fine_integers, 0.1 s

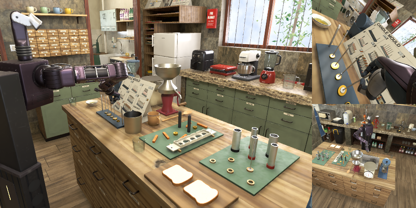R 556 -110 1033, 9 0 -100, 99 10 9, 0, tips 14 30 91, 16 45 92, 6 37 56, -8 34 50, -18 34 45. Base. Camera -601 -1031 1537, 84 43 -33, 45 -89 -1
55620,-11041,103314,20602,22831,982,0,1439,2967,9051,1580,4538,9167,576,3660,5599,-803,3444,5015,-1805,3375,4516,0,0,0

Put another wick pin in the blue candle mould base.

55565,-11041,105444,20606,22831,981,757,1438,2454,9055,1480,5338,9167,576,3660,5899,-803,3444,5215,-1805,3375,4616,-13,28,4
